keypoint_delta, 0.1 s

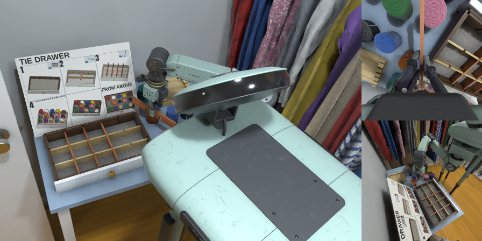R 9 949 954, 0 100 1, -59 1 -81, 5. Base. Camera 1056, 9 72 69, 99 -12 0

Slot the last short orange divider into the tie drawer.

R467500473500500492501500504
